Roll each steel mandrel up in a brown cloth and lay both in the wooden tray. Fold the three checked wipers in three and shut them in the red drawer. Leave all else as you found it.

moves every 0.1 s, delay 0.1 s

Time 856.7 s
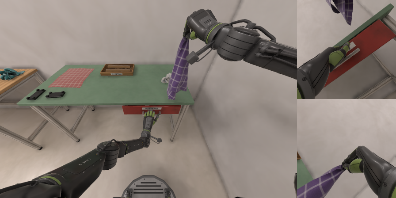C544 R538526373500550587455423544000t514544624i521549625m503552626r487547621l473549609e614534282 L507671372517551584486586451000t564405580i523424605m505415611r487422606l469433591e453616285 E500545

L498510496
L498511497i500506499
L498513498i500504499l500509497
L497515498i500502500
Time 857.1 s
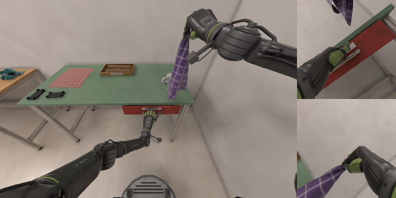C544 R538526373500550587455423544000t514544624i521549625m503552626r487547621l473549609e614534282 L507670373517552584486586450000t564405580i523427604m505415611r487422606l470437589e451616285 E500545

L497518497i500501501l500507498
L497520497i500500502
L496520496i500500502
Li500499500l501508501
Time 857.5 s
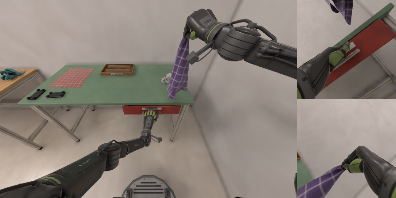C544 R538526373500550587455423544000t514544624i521549625m503552626r487547621l473549609e614534283 L508671374516551585486586451000t564405580i523426604m505415611r487422606l469435587e457616285 E500545

Ll501509502
Li500499499l501510503
Li501498499
Li501498498l502511503
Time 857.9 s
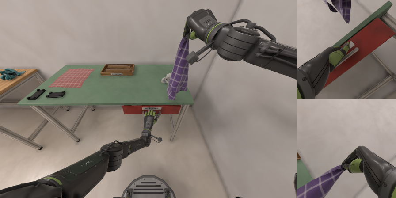C544 R538526373500550587455423544000t514544624i521549625m503552626r487547621l473549609e614534283 L508672374514551585484586451000t564405580i523423606m505415611r487422606l468432586e458616285 E500545

Li501499498l502511503
Ll502511503
Ll503512503
Li500503499
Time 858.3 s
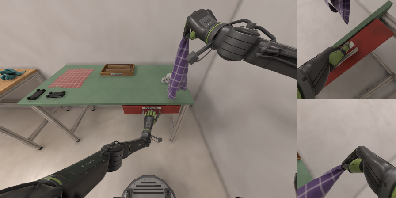C544 R538526373500550587455423544000t514544624i521549625m503552626r487547621l473549609e614534283 L508672374514551585485586451000t564405580i524417605m505415611r487422606l467429591e459616284 E500545

Li500504499l503515499
Li499505499r500502499l503516498
Li499506499l503517497
Lr500503499
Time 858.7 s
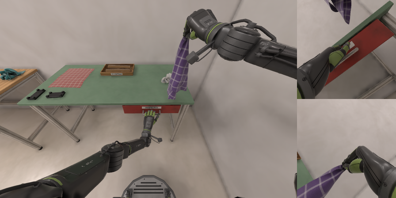C544 R538526373500550587455423544000t514544624i521549625m503552626r487547621l473549609e614534282 L507672374515551585485586451000t564405580i524417605m505415611r487420607l468427594e459616284 E500545

Li499506499l503518496
Li499506499r500503499
L497514495i500507499l502518495
Lr500503499l502518495
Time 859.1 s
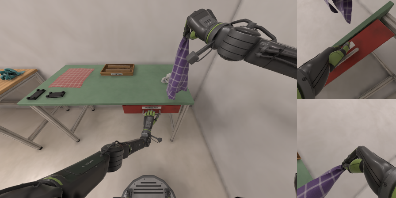C544 R538526373500550587455423544000t514544624i521549625m503552626r487547621l473549609e614534282 L507672374515550585486586451000t564405580i523418605m505415611r487421606l468428593e459616284 E500545

hold
Lr500502499l503518495
hold
hold
Li499506500
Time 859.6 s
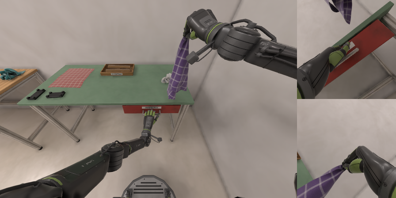C544 R538526373500550587455423544000t514544624i521549625m503552626r487547621l473549609e614534282 L508672374515550585485586452000t564405580i523419604m505415611r487422605l468429592e459616284 E500545

Ll503518495
Lr500501500l503518494
hold
hold
Lr500500499l502518493
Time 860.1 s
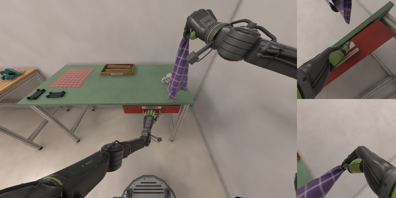C544 R538526373500550587455423544000t514544624i521549625m503552626r487547621l473549609e614534282 L508672375516550585485586451000t564405580i523420604m505415611r487422605l469429592e459616284 E500545

hold
Lr500499500
hold
Li500505501l503517493
L497514492
L497511492
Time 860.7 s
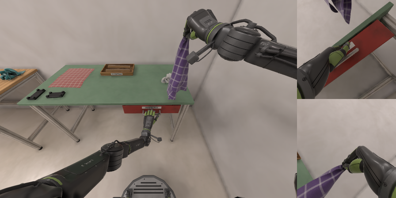C544 R538526373500550587455423544000t514544624i521549625m503552626r487547621l473549609e614534282 L508672375516551585485586451000t564405580i523420604m505415611r487422605l468430591e459616284 E500545

L497508492i500504501l502517493
L497506493
L497504494
L497502495i500500501
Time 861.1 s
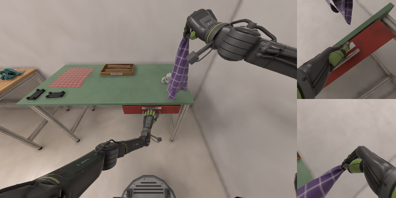C544 R538526373500550587455423544000t514544624i521549625m503552626r487547621l473549609e614534282 L507671373517552584485585450000t564405580i523423605m505415611r487422605l470435589e452616285 E500545

L497502495i500497500l500511497
Li500496499
Li500497499
Ll499506498
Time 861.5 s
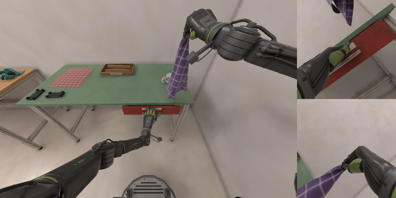C544 R538526373500550587455423545000t514544624i521549625m503552626r487547621l473549609e614534281 L507669373517553583486585449000t564405580i523422606m505415611r487422605l471440587e449616285 E500545

Ll497502501
Ll500493503
Ll500493503
Ll500493503
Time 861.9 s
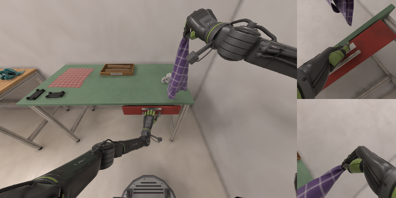C544 R538526373500550587455423544000t514544624i521549625m503552626r487547621l473549609e614534281 L508669372517553583486585449000t564405580i523420605m505415611r487422605l469440588e449616285 E500545

Ll502501502
Ll502504502
Ll502504502
Ll501504502
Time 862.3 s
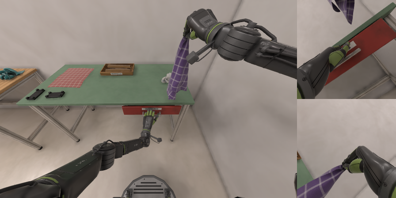C544 R538526373500550586455423545000t514544624i521549625m503552626r487547621l473549609e614534281 L507671371517553583488585448000t564405580i523420605m505415611r487422605l471433591e450617284 E500545

Ll501504502
Ll501504502
Ll501504502
Ll501504502
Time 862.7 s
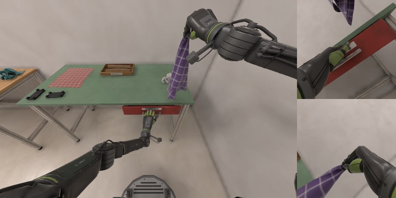C544 R538526373500550587455423545000t514544624i521549625m503552626r487547621l473549609e614534281 L507670372517553583488585449000t564405580i523420605m505415611r487422605l472435594e450617284 E500545

Ll501504502
Ll501504502
L500504499l500504502
R499499499 L500504498l500504502
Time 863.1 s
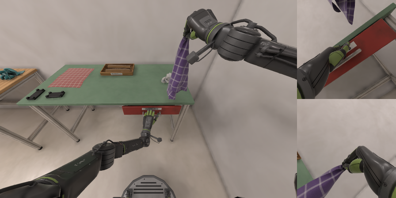C544 R538526373500550587455423545000t514544624i521549625m503552626r487547621l473549609e614534281 L507670372517553583488585449000t564405580i523420605m505415611r487422605l472434597e450617284 E500545

L499503497l500504502
L499503497l500502502
L499504498l500498502
L499506498l499493502
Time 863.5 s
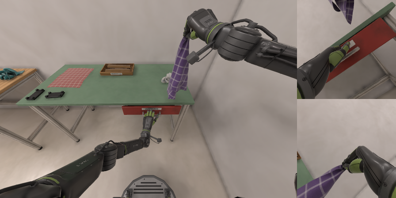C544 R538526373500550587455423545000t514544624i521549625m503552626r487547621l473549609e614534280 L507673371518553583488585448000t564405580i523420605m505415611r487422605l472438601e452617283 E500545

L499506498l499491502
L499505498l500490501
L499503499l501492501
Ll501496501
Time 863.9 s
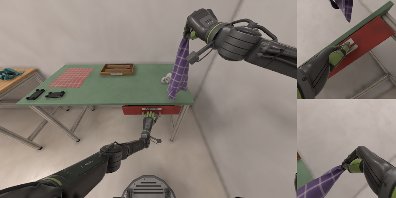C544 R538526373500550587455423545000t514544624i521549625m503552626r487547621l473549609e614534281 L507676371518553583488585448000t564405580i523420605m505415611r487422605l471426603e458617281 E500545

Ll501502502
Ll501504502
Ll501504502
L499499498l500504502
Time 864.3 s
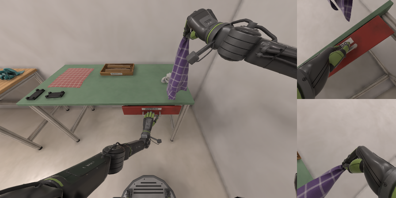C544 R538526373500550587455423545000t514544624i521549625m503552626r487547621l473549609e614534281 L507676372518553583488585448000t564405580i523420605m505415611r487422605l472422605e460617281 E500545

L499500494l500504502
L499502490l499504502
L499503487l499502502
L499502485l499501501
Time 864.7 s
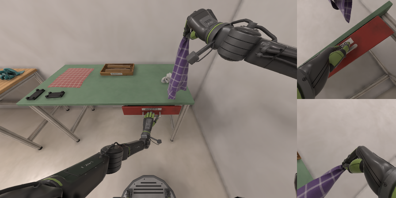C544 R538526373500550587455423545000t514544624i521549625m503552626r487547621l473549609e614534281 L507676370518553583488585448000t564405580i523419605m505415611r487422605l472420607e458617281 E500545

L499502483l500500501
L499502482l502499501
L498501481l502499500
L499501481l501498500
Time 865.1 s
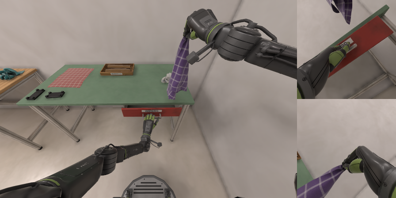C544 R538526373500550587455423545000t514544624i521549625m503552626r487547621l473549609e614534281 L507676366517553583488585448000t564405580i523418605m505415611r487422605l471414607e451619280 E500545

L499501481l500498500
L499500481
L499500480l501500501
L499500480
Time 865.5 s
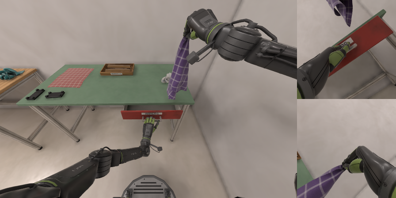C544 R538526373500550587455423545000t514544624i521549625m503552626r487547621l473549609e614534281 L507676358518554583488584448000t564405580i523418605m505415611r487422605l472408607e445621278 E500545

L499500479l501500500
L499500479l500499500
L499500478l499499500
L499500478
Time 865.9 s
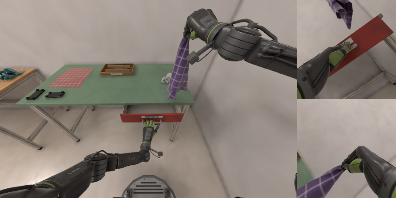C544 R538526373500550587455423545000t514544624i521549625m503552626r487547621l473549609e614534281 L507676351517554583488584448000t564405580i523417606m505415611r487422605l472404606e441623275 E500545

L500500478l498498499
L499500478l498496498
L499500478l498496498
L499499478e495502495
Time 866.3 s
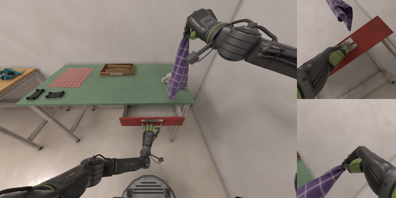C544 R538526373500550587455423545000t514544624i521549625m503552626r487547621l473549609e614534281 L507677342517554583489584448000t564405580i523417606m505415611r487422605l470400604e438625271 E500545

L499499478l501503501
L499499479l502505502
L499499479l502505502
L499499478l501503501
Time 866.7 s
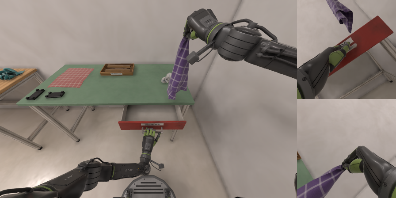C544 R538526373500550587455423545000t514544624i521549625m503552626r487547621l473549609e614534281 L507677335518554583489584448000t564405580i523417606m505415611r487422605l469401604e435626268 E500545

L499500478l501504501
L499499479l501505502
L499499481l501505502
L499500481
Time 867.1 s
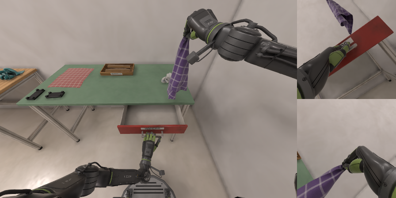C544 R538526373500550587455423545000t514544624i521549625m503552626r487547621l473549609e614534281 L507677327518553583489585448000t564405580i523417606m505415611r487422605l471405606e434627265 E500545

L499500481l500502501
L499500482l500501501
L499500483l499500500
L499500484l499501500
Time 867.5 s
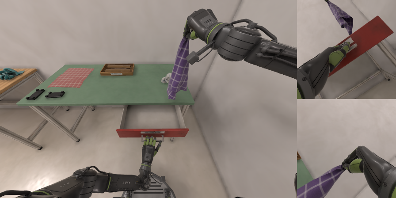C544 R538526373500550587455423545000t514544624i521549625m503552626r487547621l473549609e614534281 L507676320517553583488584448000t564405580i523417606m505415611r487422605l471405606e432628261 E500545

L499500484l499501500
L499500486l500502500
L499500490
Ll501501500
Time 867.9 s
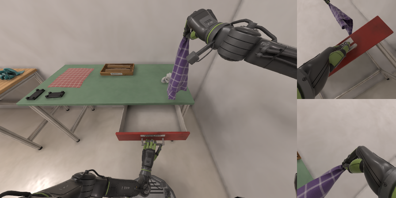C544 R538526373500550587455423545000t514544624i521549625m503552626r487547621l473549609e614534281 L507677314517553583489584448000t564405580i523417606m505415611r487422605l470405606e432629259 E500545

Ll502501501
Ll502503502
L499498498l501504502
L499493499l500504502
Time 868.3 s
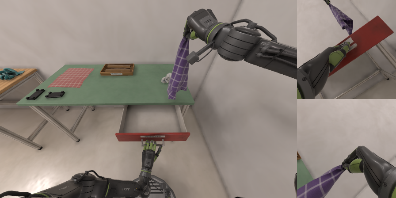C544 R538526373500550587455423545000t514544624i521549625m503552626r487547621l473549609e614534281 L507676314517553583489585448000t564405580i523417606m505415611r487422605l472405606e432629258 E500545

L499486500l499502501
L499479500l498499499e488496507
L499475499l499496498e487495508
L499474497l500497499
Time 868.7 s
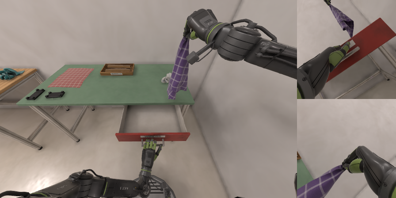C544 R538526373500550587455423545000t514544624i521549625m503552626r487547621l473549609e614534281 L507673314517554583489584448000t564405580i523419605m505415611r487422605l471408608e429628260 E500545

L499475495l499501501
L499476492l498503502
L499477489l498501501
L499480487
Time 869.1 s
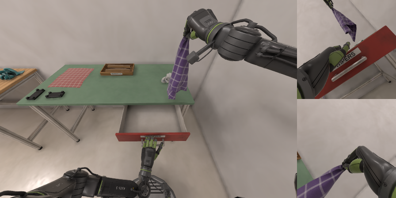C544 R538526373500550587455423545000t514544624i521549625m503552626r487547621l473549609e614534281 L507661312518553583489585448000t564405580i523420605m505415611r487422605l469407607e424627261 E500545

L499484487
L499490491l499500500
hold
hold
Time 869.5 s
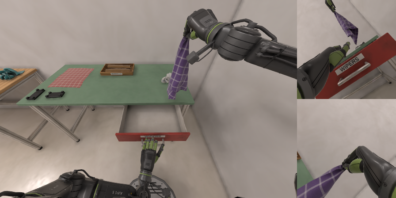C544 R538526373500550587455423545000t514544624i521549625m503552626r487547621l473549609e615534281 L506654307518553583489585448000t564405580i523420605m505415611r487422605l468407608e421626259 E500545

hold
L500499499
hold
L500497498
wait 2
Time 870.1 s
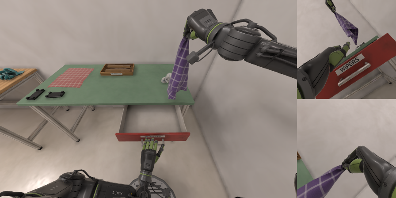C544 R538526373500550587455423545000t514544624i521549625m503552626r487547621l473549609e614534281 L507654307518553583489585448000t564405580i523420605m505415611r487422605l468408608e421627259 E500545

hold
Lt501500501i500500501
Lt509512508i499496508m500499502r500499501
Lt510542527i499487517m500495506r500498504l500497499
Lt490572541i499476516m499485512r500485513l502494498
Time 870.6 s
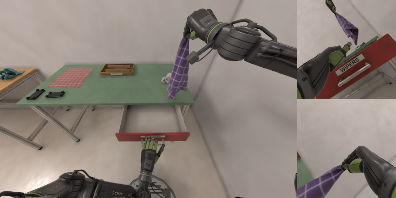C544 R538526373500550587455423545000t514544624i521549625m503552626r487547621l473549609e614534281 L507654307518553583489585448000t570412585i523416611m505414612r487421606l468408608e421627259 E500545

Lt450588534i499483510m499484511r501480514l504492496
Lt446565517i499492502m499486507r501477509l504492496
Lt461536501i499502501m500493502l502493496
Lt488515497i499499500l500495497
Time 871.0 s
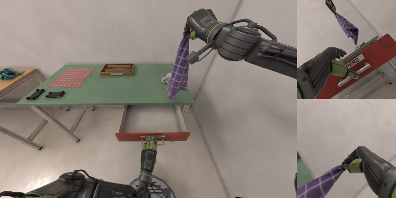C544 R538526373500550587455423545000t514544624i521549625m503552626r487547621l473549609e614534281 L507654307518553583489585448093t526503626i521395624m504395625r487396621l471400604e421627259 E500545

Lt493506498
L498496500499501499500t495490501i500511501m500509500r500510500l501506503
L495486501496504498500t496488501i500515501m500512500r500513500l501511505
L491476503494506497500t499487500i500513500m500512500r500513500l500511504e477488511
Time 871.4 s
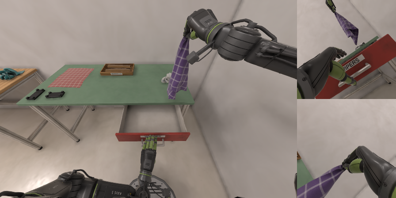C544 R538526373500550587455423545000t514544624i521549625m503552626r487547621l473549609e614534281 L506652307519554582489584447089t515505625i521403626m504399625r488399621l472403606e420626259 E500545

L489470504493506496500t500490500i500510500m500512500r500513500l500512502e473484512
L488468505492507496500t500488500i500511500m500512500r500513500l500505500e472483511
L488467505491507496500t500494500i500505500m500512500r500510500l500504500e471481512
L489469506490508496500t500496500i500504500m500505500l500502500
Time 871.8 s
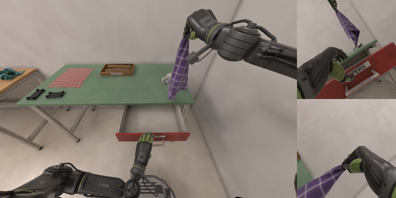C544 R538526373500550587455423545000t514544624i521549625m503552626r487547621l473549609e615534281 L503642309529561574487579440063t515493625i521416626m504413625r488415621l473416609e409620264 E500545

L491471508490509495500t500497500i500502500m500504500
L492475508490508494500t500496500r500501500
L493479508491506491500t500496500i500502500
L495482509491504488500t500499500i500501500
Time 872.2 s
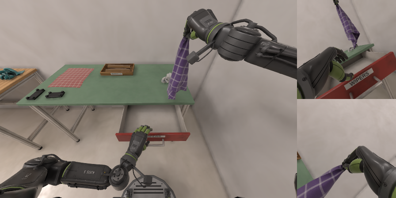C544 R538526373500550587455423545000t514544624i521549625m503552626r487547621l473549609e615534281 L499629312543569558485569429051t515487625i521420625m504421625r488420621l473418609e398611269 E500545

L495484511491504487500
L496484513491504486500e485481506
L496485514491503486500e487482506
L496485515491503486500
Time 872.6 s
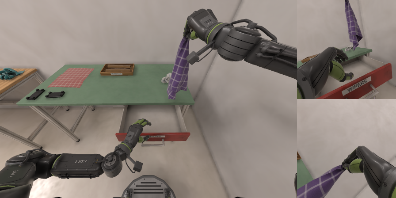C544 R538526373500550587455423545000t514544624i521549625m503552626r487547621l473549609e615534281 L498622317560566545493560421050t515486625i521421626m504421625r488420621l473418609e391603271 E500545

L496486517490504486500
L497487519490504486500
L497487520491503486500
L497488521491503486500
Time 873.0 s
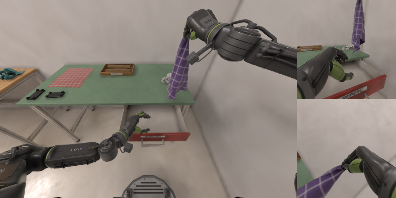C544 R538526373500550587455423545000t514544624i521549625m503552626r487547621l473549609e615534281 L498617323574559533499550413050t515486625i521421626m504421625r488420621l473418609e387597272 E500545

L498490522491504486500
L498491523491504486500e499495505
L498492524490503486500
L499492524491503486500
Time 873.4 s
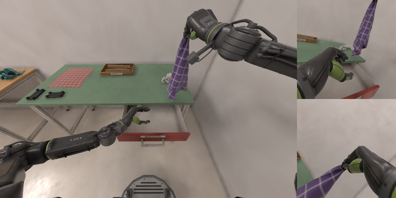C544 R538526373500550587455423545000t514544624i521549625m503552626r487547621l473549609e615534281 L498612334588544519503535406050t515486625i521421626m504421625r488420621l473418609e385594274 E500545

L500493524491503487500
L500495525491503488500
L500495526492503488500
L500496525492503488500
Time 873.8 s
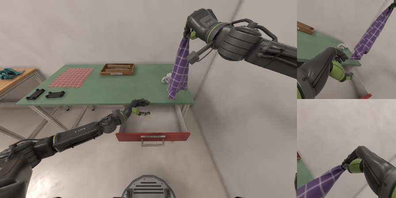C544 R538526373500550587455423545000t514544624i521549625m503552626r487547621l473549609e615534281 L498609345596528509504520402050t515486625i521421626m504421625r488420621l473418609e388596276 E500545

L500497524492502488500
L500498524493502489500
L501499523494502490500
L501499522494502491500
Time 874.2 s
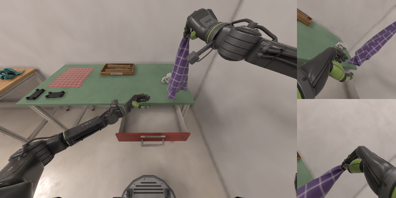C544 R538526373500550587455423545000t514544624i521549625m503552626r487547621l473549609e615534281 L498607354599514503502510400050t515486625i521421626m504421625r488420621l473418609e394600278 E500545

L501499520494502491500e514501513
L501499517495502493500
L500499509
L500499502499500499500
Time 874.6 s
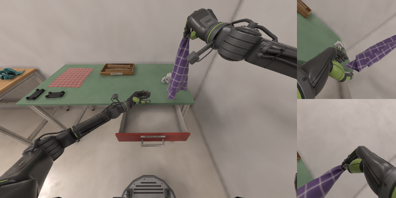C544 R538526373500550587455423545000t514544624i521549625m503552626r487547621l473549609e615534280 L499607363600501499499501400050t515486625i521421626m504421625r488420621l473418609e400601283 E500545

hold
L499499498
hold
hold
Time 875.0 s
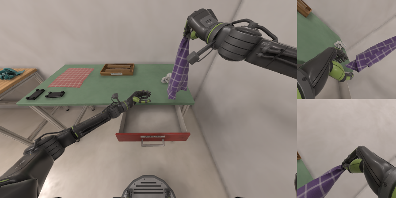C544 R538526373500550587455423545000t514544624i521549625m503552626r487547621l473549609e615534280 L499607364600500499499500400050t515486625i521421626m504421625r488420621l473418609e401601284 E500545

R500499499499497500500
R500499499498494501500
R502498498498493502500
R502498498498492502500
